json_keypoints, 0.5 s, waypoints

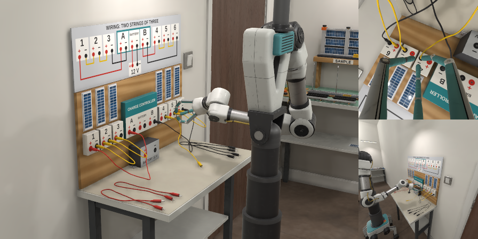R 580 -387 989, 86 -28 -42, 32 95 0, 20, tips 0 -17 199, 15 8 200, -14 8 200. Base. Camera -625 1631 1631, 49 -83 -27, -86 -51 0
{"arm": {"points": [477.2, -352.6, 1040.2, 573.9, -405.8, 989.2, 586.7, -367.5, 989.3], "thumb": [0.0, -16.7, 199.1], "index": [14.5, 8.1, 199.6], "middle": [-14.4, 8.3, 199.5]}, "base": [0.0, 0.0, 0.000]}

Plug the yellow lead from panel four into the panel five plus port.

{"arm": {"points": [494.9, -315.3, 1087.5, 520.2, -382.7, 989.3, 552.5, -358.8, 989.5], "thumb": [0.0, -16.1, 199.1], "index": [14.0, 8.2, 199.7], "middle": [-13.8, 8.3, 199.6]}, "base": [-0.1, 0.2, 0.000]}
